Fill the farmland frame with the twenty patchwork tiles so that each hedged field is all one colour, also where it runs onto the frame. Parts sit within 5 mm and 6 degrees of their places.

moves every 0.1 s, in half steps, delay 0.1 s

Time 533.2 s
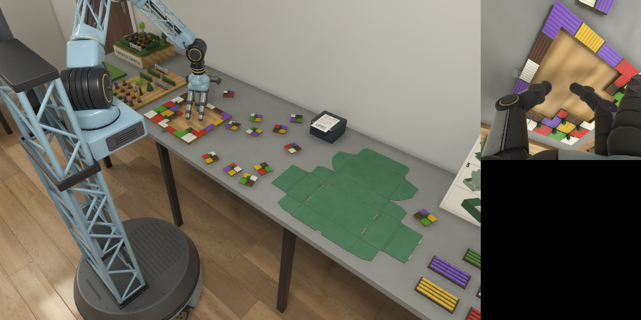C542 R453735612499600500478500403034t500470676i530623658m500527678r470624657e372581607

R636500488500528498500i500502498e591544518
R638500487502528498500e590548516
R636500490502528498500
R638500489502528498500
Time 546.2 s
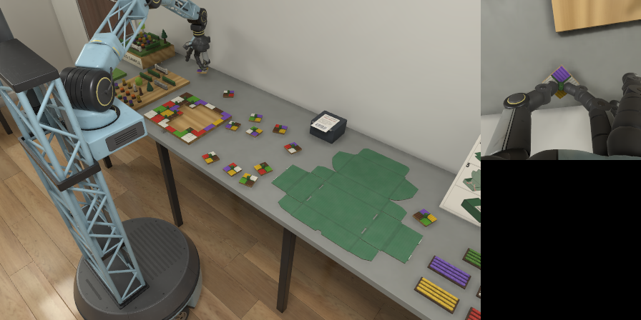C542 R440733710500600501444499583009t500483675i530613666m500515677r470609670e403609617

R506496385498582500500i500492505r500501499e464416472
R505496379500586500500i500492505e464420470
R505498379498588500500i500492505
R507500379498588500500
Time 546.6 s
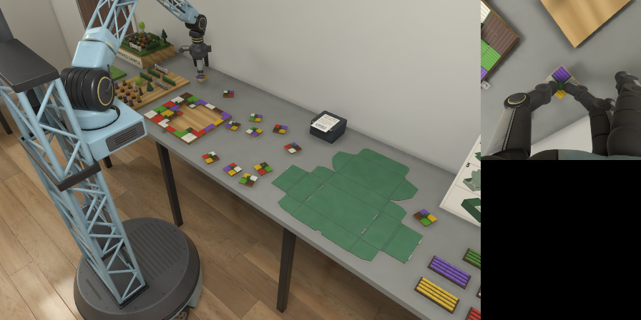C542 R441732686500600501499499600009t500483676i530604672m500515678r470603674e396590610

R505500379498586500500
R505500379498586500500
R507498381498588500500e471458477
R505500381498588500500e472464479
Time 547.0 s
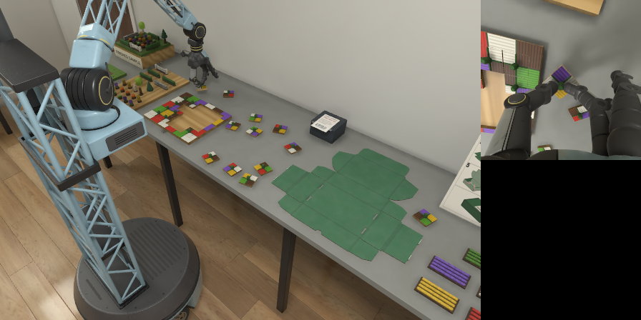C542 R442732661500600501559499581009t500483676i530599675m500515678r470602674e391578604

R505500381498586500500e478468480
R506502385498582500500e485472482
R505504391498578500500e491478485
R503512416498562500500e499490492
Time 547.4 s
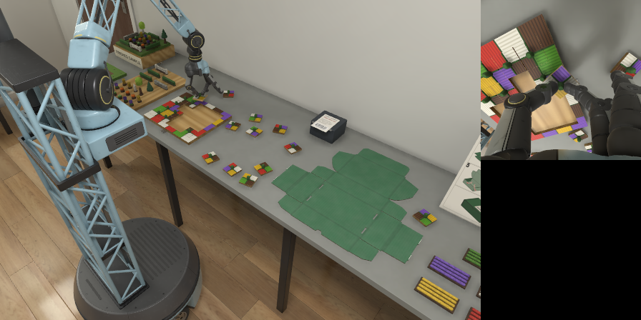C542 R443733637500600501595499532009t500483676i530599675m500515678r470602674e387571599

R503520440498542500500e504502499
R503518469498522500500
R500512488
R500506498
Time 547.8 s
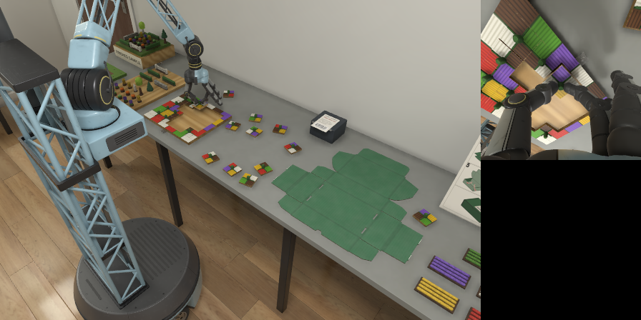C542 R444736626500600501600500505009t500483676i530599675m500515678r470602674e388569598

hold
hold
hold
hold
R500504500
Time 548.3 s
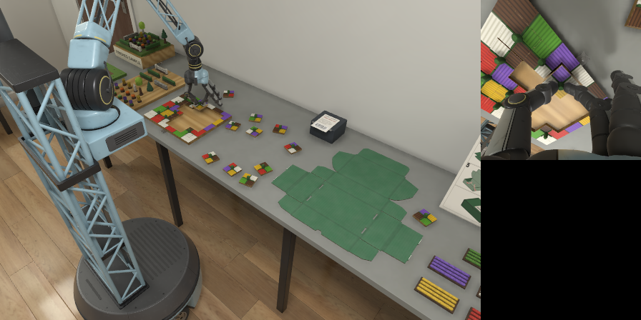C542 R444736626500600500600500505009t500483676i530599675m500515678r470602674e388570599

R500508498
R500514498
R500516500
R500516500
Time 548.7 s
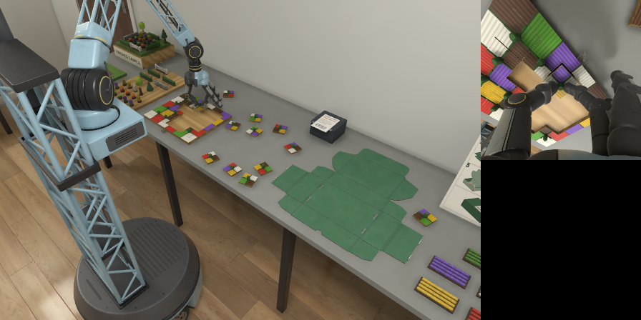C542 R444739626500600500600500505009t500483676i530599675m500515678r470602674e389571599

R500512502
R499508504
R499504508
R499502506
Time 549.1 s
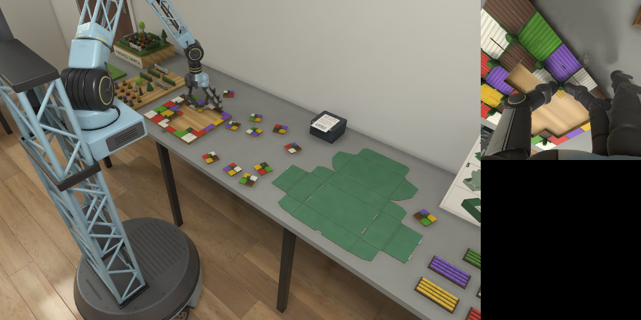C542 R444741626500600500600500505009t500483676i530599675m500515678r470602674e390573600

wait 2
Rt500503499m500495498r500503498
R500500502t500501500m500499500r500501500
Rt500499500m500501500
R500498502t500499500
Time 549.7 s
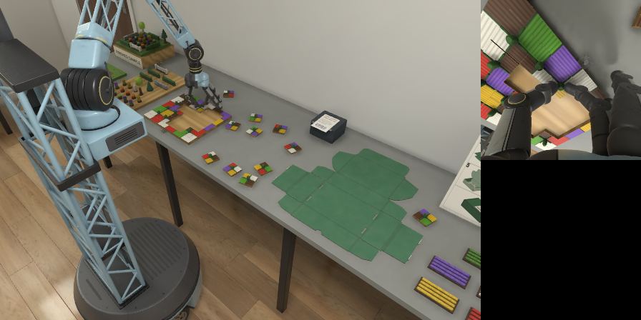C542 R444741627500600500600500505011t500482676i530599675m500516678r470602674e390573601

Rt500499500m500501500
R500494500t500498500i500502499m500501500
R500488500t500494500i500506497m500505500r500505497
R500480500t500491500i500514492m500508500r500513491
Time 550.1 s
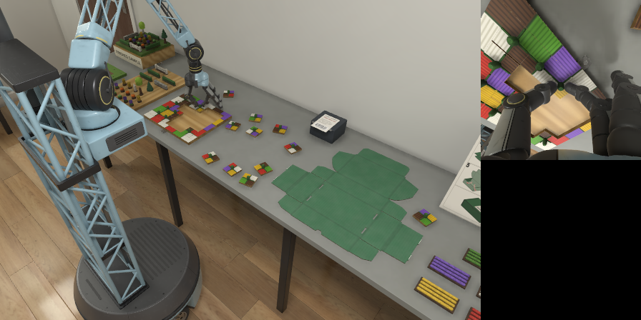C542 R444740627500600500600500505014t500480676i530600675m500517678r470603673e390573601

R500480500t500491500i500517488m500509500r500515489
R503482504500498500500i500514490r500509493
R515484514500492500500i500512490
R530486529500484500500i500508493r500505496
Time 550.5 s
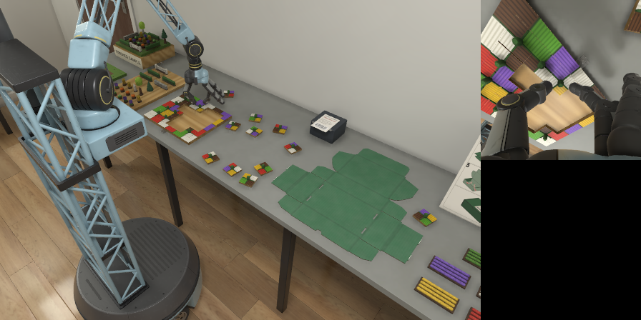C542 R444736628500600500600500506032t500471676i530618663m500526678r470613667e388570599

R554492553500472500500i500504496m500501500r500512490e523524514
R574496574500460502500i500505496e539540523
R589500590500452502500
R596500592500448500500
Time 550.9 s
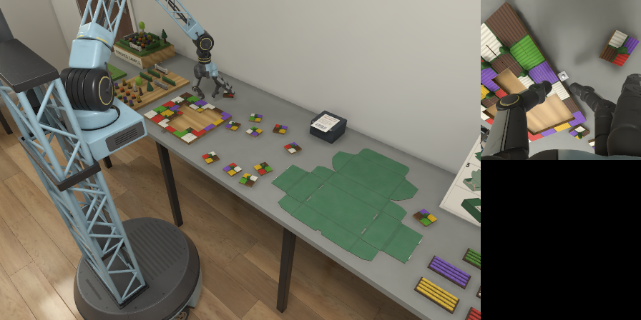C542 R456735640500600500596500529034t500471676i530620661m500527678r470622659e392575602

R594500591502450500500i500504496
R584500584502454500500i500503497
R566502563502466500500
R544502543502476500500i500504496
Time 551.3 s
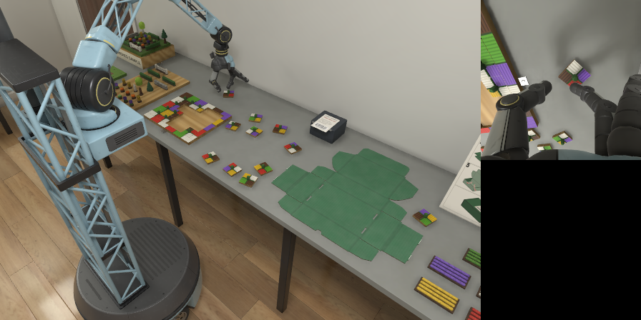C542 R474735658499600499580501560034t500471676i530622659m500528678r470624658e406586606

R522502522
R508502509502496498500e499508504
Re492502503
R498498500502500500500
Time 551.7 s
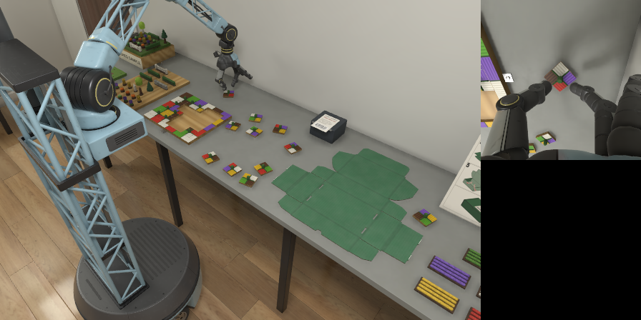C542 R479735662500600500575500566034t500471676i530622659m500528678r470624658e410592607

hold
hold
hold
R498510500t500502500i500503498m500498500
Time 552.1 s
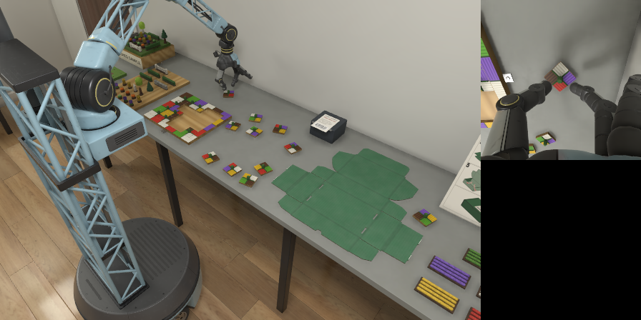C542 R479735662500600500575500566034t500471676i530622659m500528678r470624658e410591607

R500520498t500505500m500495500
R500528498t500505500
R500528500500498500500t500505500m500495500
R500524500t500505500m500495500
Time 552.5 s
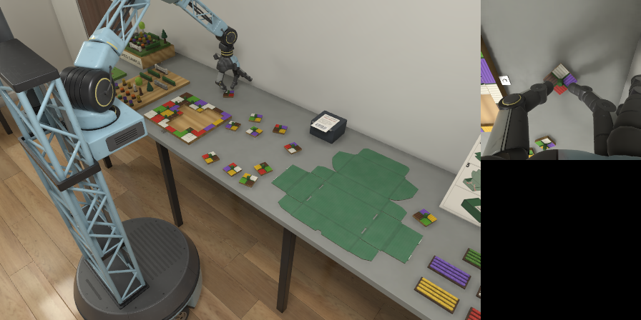C542 R478739662500600500575500566026t500475676i530624657m500523678r470624658e411593608

R500518500t500505500m500495500
Rt500505500m500495500
Rt500505500m500495500
Rt500505500m500495500
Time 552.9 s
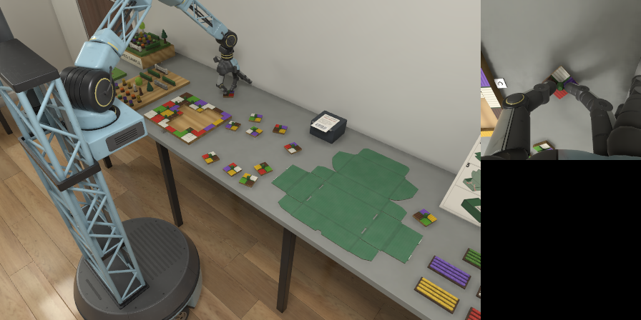C542 R478742662500600500575500566015t500480676i530625657m500518678r470624658e412596609

Rt500505500m500495500
Rt500502499m500497498r500500499
R500496498t500504498i500496504m500492497r500498501
R500488498t500507497i500493506m500488495r500494505
R499478494500502500500t500507497i500493506m500488495r500493505
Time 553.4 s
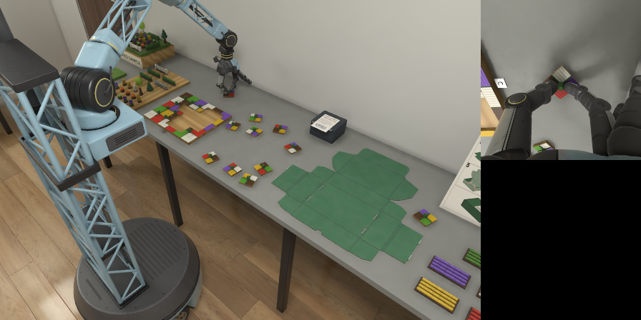C542 R478742662500600500575500566011t500482676i530624657m500516678r470621661e412595608

R492468479500506500500t500508497i500492506m500488495r500494505
R482464458500510500500i500492506r500496503
R466474427500518500500i500492506r500498501e468442479
R453488399498526500500i500492505r500498501
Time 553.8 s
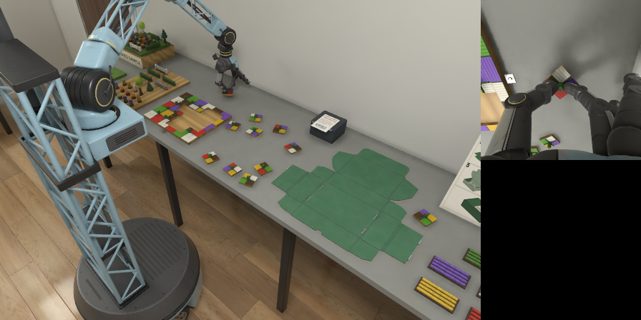C542 R477736658500600501577500563009t500483676i530615665m500515678r470611668e410589606

R446498380498532500500i500492505r500498501
R446498371498532500500i500492505r500495503
R444500368498534500500i500492505r500494503
R442500370498534500500e489446459
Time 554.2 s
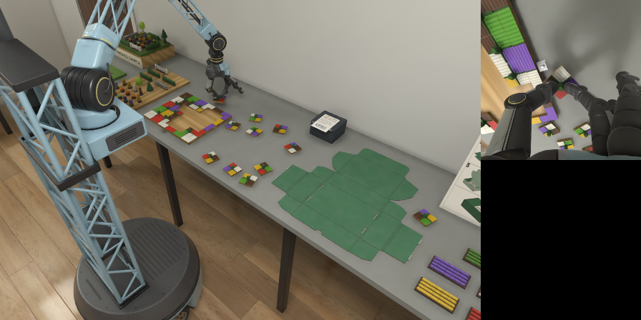C542 R467735635500600501589500546009t500483676i530605671m500515678r470607670e404575599

R442500370498534500500i500497501r500495502e495448458
R444498370498532502500r500495503e504452455
R447500375498532502500i500499500r500494503e516456452
R451502385498530500500i500497501r500495502e524462453
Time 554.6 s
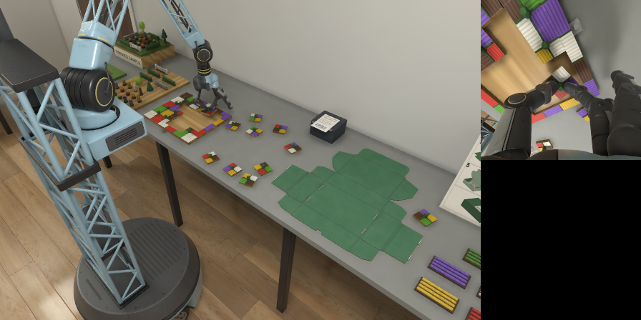C542 R456735611501600501597499526009t500483676i530599675m500515678r470601673e404563589

R462504411498522500500e526474463
R473506440498514502500i500496502r500498501e524486475
R486508470498508502500e517498491
R494506491e508502501
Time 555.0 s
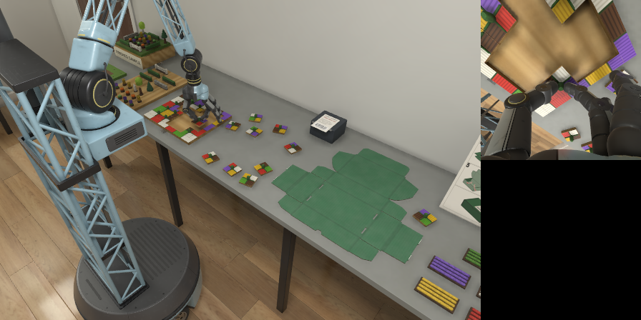C542 R447736589500600500600500507009t500483676i530596676m500515678r470595676e410557581

R500504498e501504504
Re498502502
hold
hold
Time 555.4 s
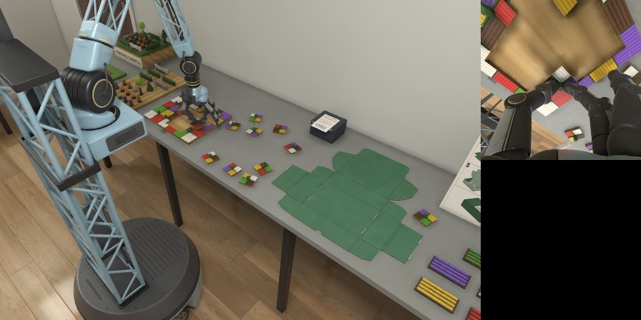C542 R446737587500600500600500505009t500483676i530595677m500515678r470595677e411558580

hold
R500504500
R500510500500502500500
R502516500
R500518498
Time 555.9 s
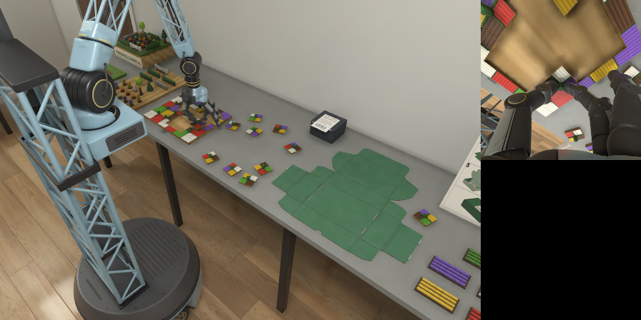C542 R446737587500600500600500505009t500483676i530595677m500515678r470595677e412558581

R500516498
R500512498
R501508496
R501504492
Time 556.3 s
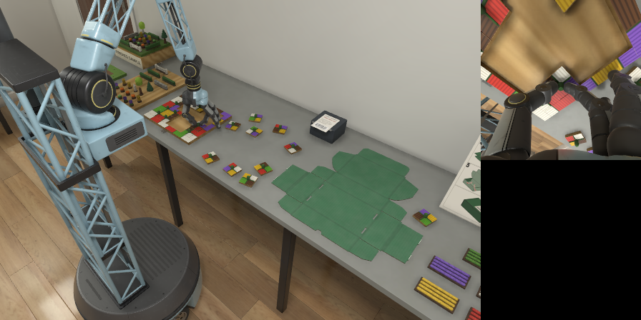C542 R446741587500600500600500504009t500483676i530595677m500515678r470594677e416560581

hold
R499502496
hold
hold
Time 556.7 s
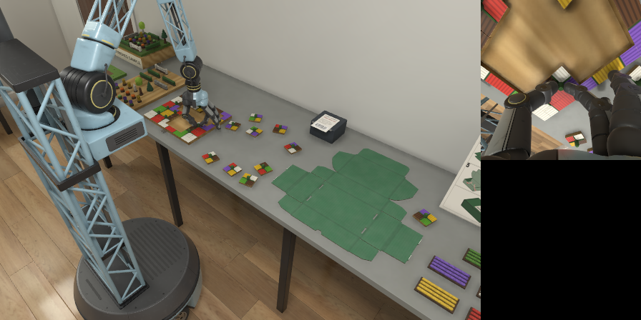C542 R446741586500600500600500504009t500483676i530595677m500515678r470594677e417560580

Rt500504499m500494498
R500500498t500499500m500499500
Rm500501500
Rt500499500
R500498498t500499500m500501500
R500494500t500498500
R500488500t500495500i500502499m500505500r500502499
R500482500t500492500i500516491m500508500r500516491
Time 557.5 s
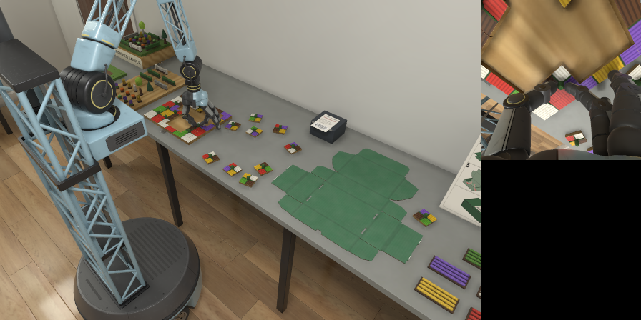C542 R446741586500600500600500504013t500481676i530595677m500517678r470594677e417560580

R500482500t500491500i500519489m500510500r500519489
R504484499t500493500i500519488m500507500r500519488e480492502
R517484495i500515489r500515489e488494500
R534484488500502500500i500512491r500512491e499494496
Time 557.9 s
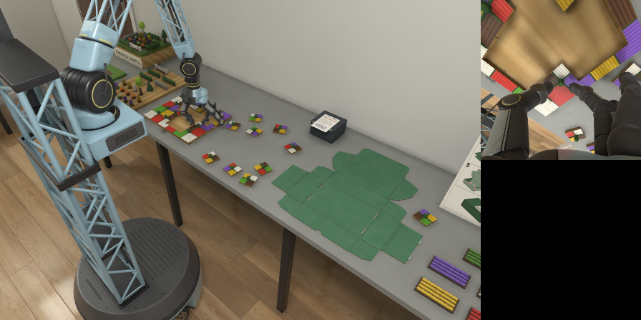C542 R446737586500600500600500504031t500472676i530612667m500526678r470612667e413558580

R563490476500506500500e521504492
R588496468500510500500i500504497r500504497e543512490
R611500460500510500500i500501499r500501499e557520490
R620500456500510500500e561524491
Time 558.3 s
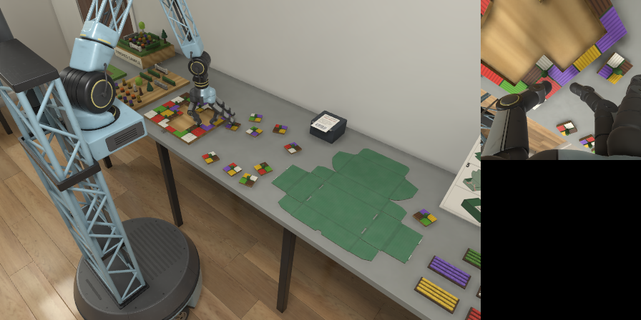C542 R458735582500600500600500500034t500471676i530624658m500528678r470624658e417558578

R624500455500512500500e562530493
R624500457500512500500i500502498r500502498e561530491
R622500456500512498500e563534491
R622500456500512498500e561536491
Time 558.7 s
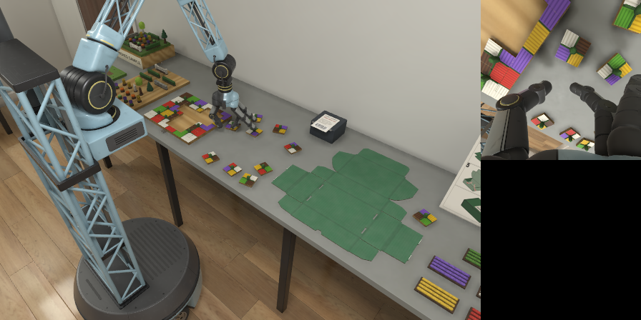C542 R483735573499600500600501493034t500471676i530623659m500528678r470623659e430564577

R624500455502512498500e563538489
R622502456500510498500
R624500455500510498500
R622500458500512498500
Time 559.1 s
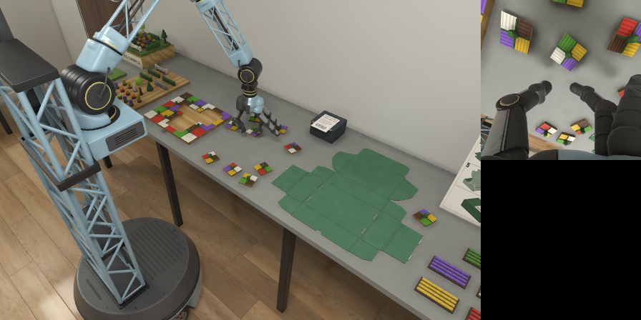C542 R509735563499600500599501484034t500471676i530623659m500528678r470623659e443572575

R624500455502512498500
R622500456502512498500e563554478
R614500457500510498500
R601500463500510498500
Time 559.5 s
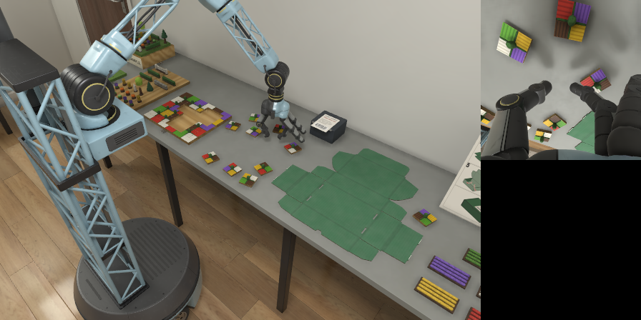C542 R535735554499600500597501476034t500471676i530623659m500528678r470623659e456583570

R577500474
R549500481502504498500
R523500492
hold
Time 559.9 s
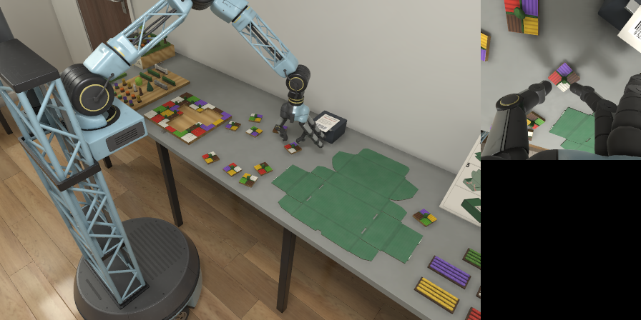C542 R551735548499600500596501472034t500471676i530623659m500528678r470623659e465592566

R500500500
hold
hold
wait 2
R500510500t500504500i500502498m500496500r500502498
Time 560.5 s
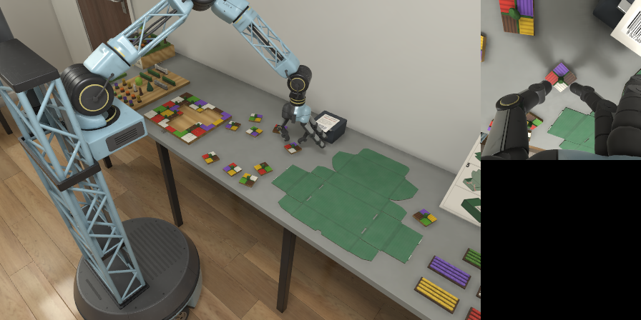C542 R552735548500600500596500471034t500471676i530623659m500528678r470623659e466592566

R500522500500498500500t500505500m500494500
R500530500500496500500t500505500
R500530500500496500500t500505500m500494500
R500524500t500505500m500494500
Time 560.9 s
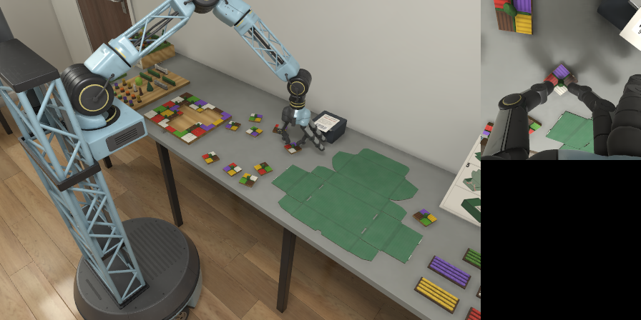C542 R552740548500600500596500473024t500475676i530622659m500522678r470622660e467594566

R500516502t500505500m500494500
R500508500t500505500m500494500
Rt500505500m500494500
Rt500505500m500494500
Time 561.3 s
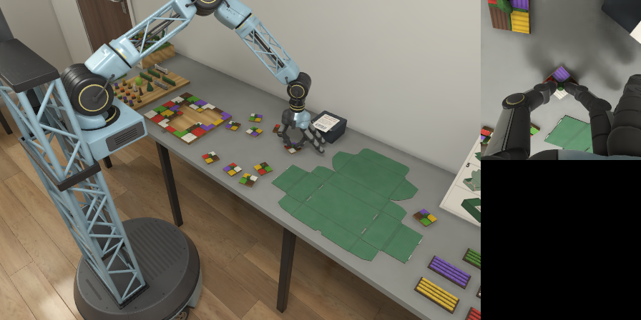C542 R552742548500600500596500473013t500480676i530622659m500516678r470622660e469596565

Rt500501500m500497499
R498502500t500504498i500501499m500493497r500501499
R498498500t500507497i500497502m500489495r500497502
R498490500t500508497i500493506m500487495r500493505
R496476503500498500500t500508497i500492506m500487495r500492506
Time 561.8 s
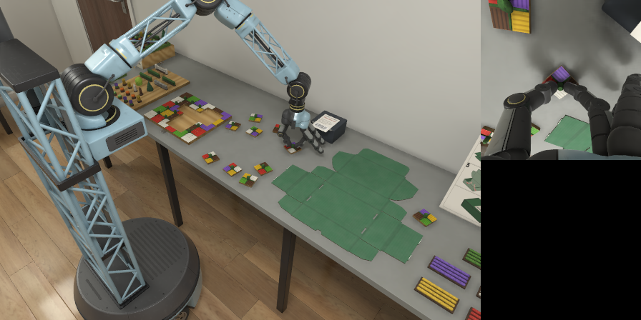C542 R552742548500600500596500473010t500482676i530618663m500514678r470618663e469596565

R481458507500492500500i500494504r500495504e475468509
R460448513500484500500i500495503r500498501
R425460524498472500500i500493504
R399478535498462500500i500492505
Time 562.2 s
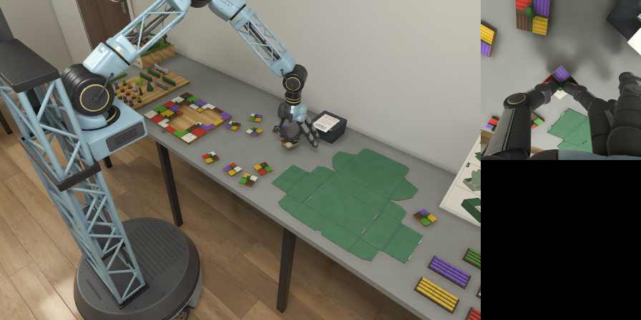C542 R547734550500600500598500481009t500482676i530610669m500514678r470607671e464589566

R380494546500454502500i500492505r500502498
R373498549500452502500i500493504
R373500551500452502500e439442509
R372500556498450502500
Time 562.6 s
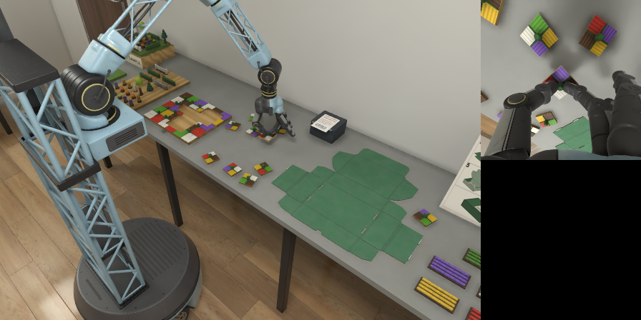C542 R522733559500600500599499514009t500482676i530601674m500514678r470602674e452575567

R373500560498450502500
R377500561500450502500
R379498562500450502500
R380500568500450502500e440468517
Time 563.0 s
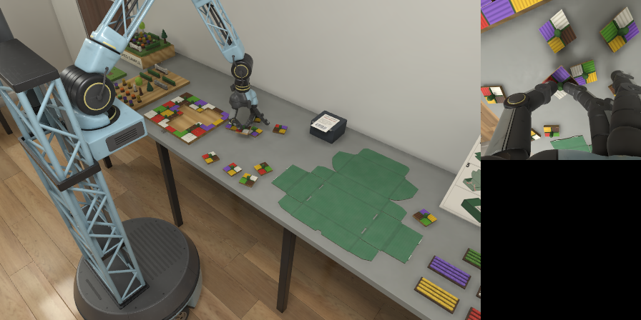C542 R496732571500600500588500548009t500482676i530599675m500514678r470602674e440564569

R379500573500452500500
R381500572500452500500
R386498575500450502500
R388500577500450502500
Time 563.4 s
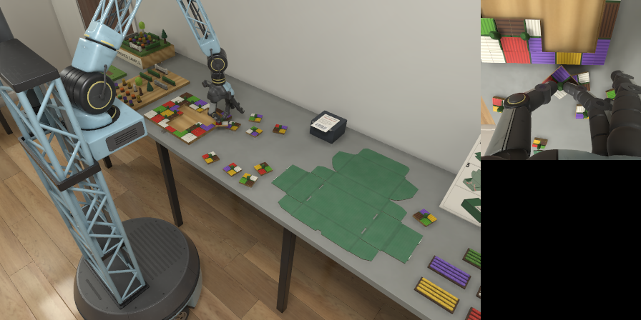C542 R474732584501600500569499573009t500482676i530599675m500514678r470602674e427558572

R389500583500450502500
R391500585500452502500
R394500588500452502500e424502540
R398500589500452500500e422506540
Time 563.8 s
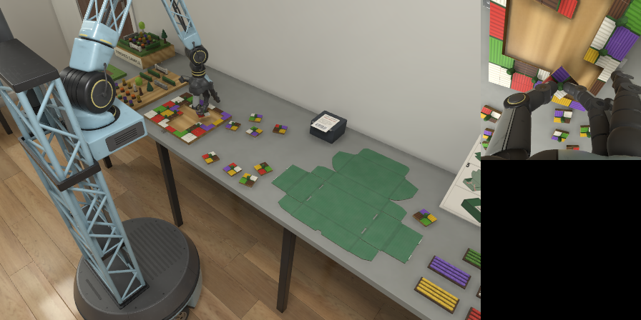C542 R448732603500600500535500594009t500482676i530599675m500514678r470602674e414556578

R402502589500452500500
R413506583500456502500
R436514564500468502500
R457520544500480500500
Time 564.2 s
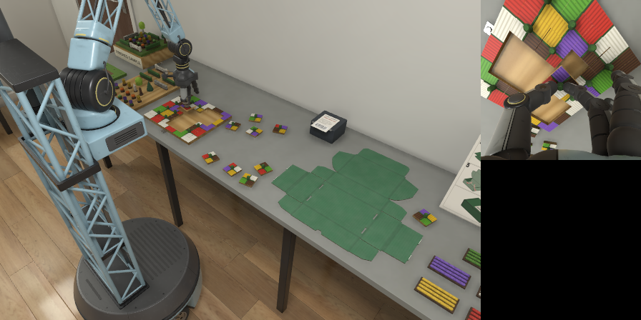C542 R429733621500600500502500600009t500482676i530599675m500514678r470602674e399558586

R478516522502490500500
R494510509502496502500
hold
hold
